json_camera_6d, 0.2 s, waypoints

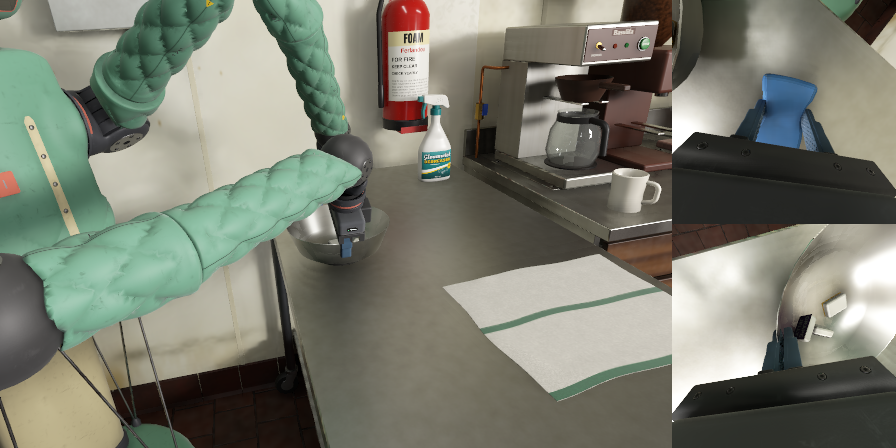R 18 49 868, 1 73 69, -19 -67 72, 3. L -30 -29 1150, -10 95 30, -54 -31 78, 50. Camera 1366, -6 -91 -40
{"right": {"position": [0.018, 0.049, 0.868], "rotation": [-0.981, 0.138, -0.135, -0.193, -0.672, 0.715], "gripper": 0.003}, "left": {"position": [-0.030, -0.029, 1.150], "rotation": [-0.836, 0.082, -0.542, -0.538, -0.311, 0.783], "gripper": 0.050}}

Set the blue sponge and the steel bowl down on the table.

{"right": {"position": [0.018, 0.056, 0.871], "rotation": [-0.982, 0.138, -0.131, -0.190, -0.681, 0.707], "gripper": 0.000}, "left": {"position": [-0.031, -0.029, 1.150], "rotation": [-0.841, 0.079, -0.535, -0.531, -0.311, 0.789], "gripper": 0.049}}
